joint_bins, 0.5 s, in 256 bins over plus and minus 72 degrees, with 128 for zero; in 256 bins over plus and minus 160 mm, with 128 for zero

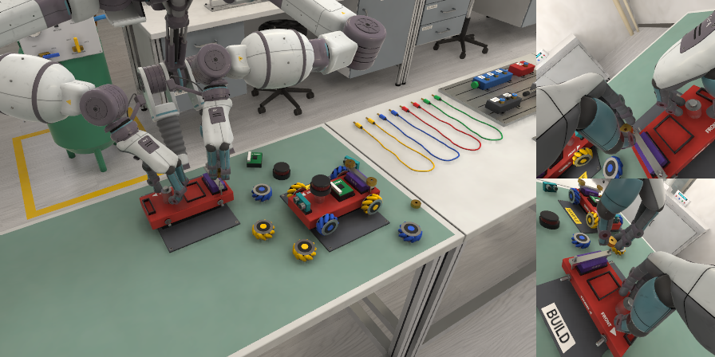R joints 84 79 -76 130 56 -47 31, 563 -283 88, -1 0 -100, 88 48 -1, 36, tips 22 27 153, 34 84 154, 9 84 154. L joints 99 19 -86 117 36 -89 80, 606 -160 133, 3 -2 -100, -97 26 -3, 15, tips 21 -34 154, 34 -66 155, 9 -73 155. Torso joints 451. Base. Camera 1369 -455 780, -67 38 -64, 50 86 -1

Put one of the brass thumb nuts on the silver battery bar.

128 128 128 128 128 128 128 80 128 131 128 128 128 128 128 128 128 128 128 128 128 128 128 128 1 128 128 128 128 128 128 128 128 128 128 128 128 128
